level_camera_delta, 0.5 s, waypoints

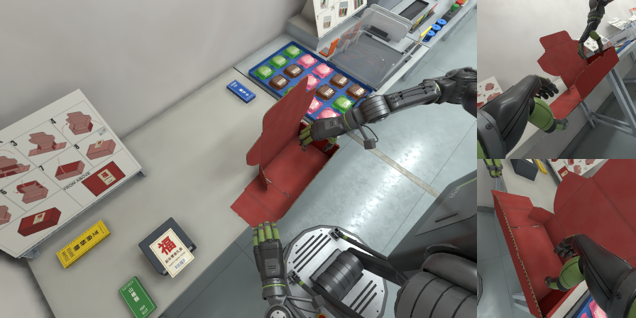R 266 721 444, -6 100 0, -100 -6 6, 57, tips 15 11 124, 21 82 125, 4 83 125, -12 83 121, -28 85 109. L 104 762 154, 4 73 68, 15 67 -73, 60, tips 15 -9 124, 21 -85 125, 4 -84 125, -12 -85 122, -28 -87 109. Base. Camera 1597, 0 87 48, 100 0 0

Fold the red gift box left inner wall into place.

R473564504500508493501t500500500i500500500m500501500r500500500l500500500 L556516492499500522501t500500500i500500500m500500500r500500500l500500500 B501500500
